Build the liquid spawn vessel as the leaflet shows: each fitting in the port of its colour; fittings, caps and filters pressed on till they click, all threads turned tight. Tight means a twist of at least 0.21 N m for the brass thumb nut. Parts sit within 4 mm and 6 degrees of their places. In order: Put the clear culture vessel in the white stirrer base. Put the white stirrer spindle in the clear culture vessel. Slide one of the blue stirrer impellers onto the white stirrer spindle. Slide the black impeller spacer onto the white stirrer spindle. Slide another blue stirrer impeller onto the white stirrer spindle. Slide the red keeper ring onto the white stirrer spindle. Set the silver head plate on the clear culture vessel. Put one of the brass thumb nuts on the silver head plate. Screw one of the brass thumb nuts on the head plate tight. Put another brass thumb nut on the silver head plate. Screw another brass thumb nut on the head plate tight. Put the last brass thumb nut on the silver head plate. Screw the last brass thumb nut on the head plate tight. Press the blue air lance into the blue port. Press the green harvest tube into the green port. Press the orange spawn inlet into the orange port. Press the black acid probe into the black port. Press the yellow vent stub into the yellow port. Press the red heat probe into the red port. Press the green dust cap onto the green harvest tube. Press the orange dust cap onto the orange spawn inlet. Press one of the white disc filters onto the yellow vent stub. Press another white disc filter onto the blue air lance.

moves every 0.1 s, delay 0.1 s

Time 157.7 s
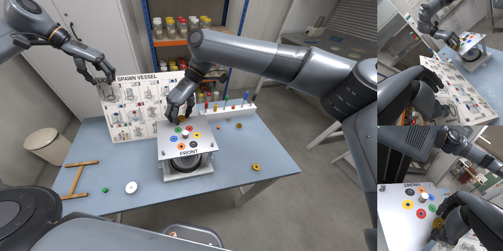C549 R496587337495600496438494422034t516521624i526572625m506572625r487540567e569538301 L418567364500600500402500482040t516482623i526425625m506425625r487460567e386538280 E510548

R499500500501448499500e440500505
R498501500501453499500e446492499
R498500500501459499500e447473491
R499500500501466499500e450463484
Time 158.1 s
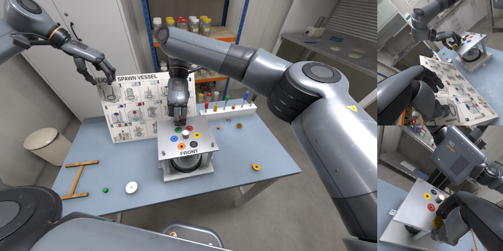C549 R496587337499600494506494400034t516521624i526572625m506572625r487540567e546534300 L418567364500600500402500482040t516482623i526425625m506425625r487460567e386538280 E510548

R500498501501480499500e467475487
hold
hold
hold
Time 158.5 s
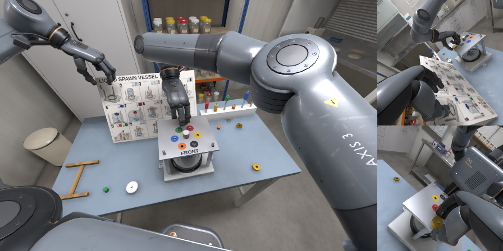C549 R496587338501600494530494405034t516521624i526572625m506572625r487540567e538528297 L418567364500600500402500482040t516482623i526425625m506425625r487460567e386538280 E510548

hold
Rt500501500i500499500
Rt500505500i500495500m500495500
hold
